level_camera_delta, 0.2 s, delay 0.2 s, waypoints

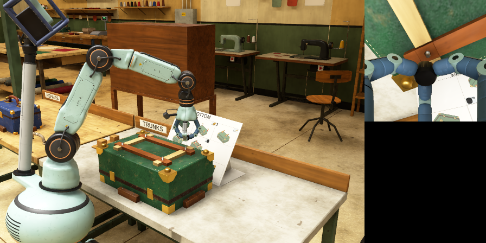R 12 542 1436, -1 100 0, 14 0 99, 22, tips 0 -19 132, 17 9 132, -16 9 132. Base. Camera 774, 0 31 95, 100 1 0

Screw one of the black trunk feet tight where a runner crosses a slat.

R498521503500500499485t500511493i482492488m516491488 B500500500
